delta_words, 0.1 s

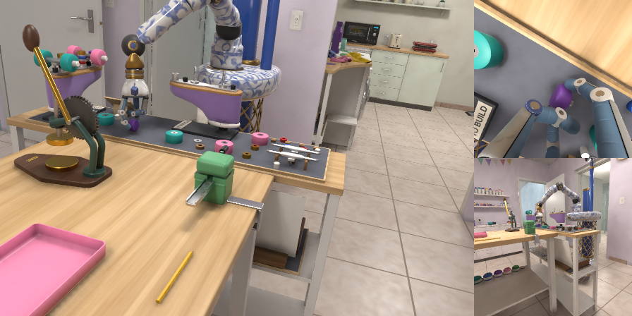R -299 421 1218, 8 98 -16, -95 12 29, 42, tips 0 28 103, 30 13 148, -22 13 147. Base. Camera 1246, 4 39 92, 100 -10 0

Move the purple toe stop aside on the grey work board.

R down 1 cw 1 close 15t500500500i491499498m511498497 B500500500
